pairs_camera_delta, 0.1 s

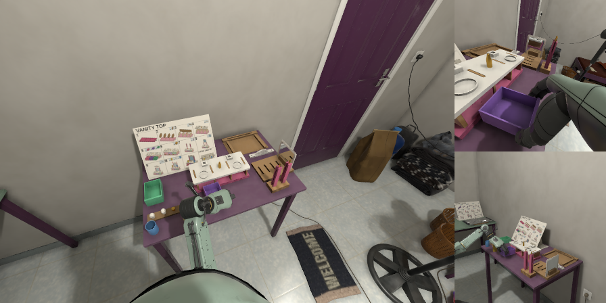R -47 239 831, -15 43 89, 92 -27 28, 78, tips 20 7 149, 31 104 150, 8 104 150, -14 50 70. Base. Head -23 43. Camera 805, 0 -73 -69

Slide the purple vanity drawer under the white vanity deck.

position x=+41 y=-22 z=+7 rotation rx=-3.5 ry=+2.1 rz=-0.1 grip=-15 thumb thumb_x=+1 thumb_y=+20 thumb_z=-1 index index_x=-1 index_y=-10 index_z=+0 middle middle_x=+0 middle_y=-11 middle_z=-1 ring ring_x=+0 ring_y=+1 ring_z=-2 | head pan=+0.0 tilt=+0.1
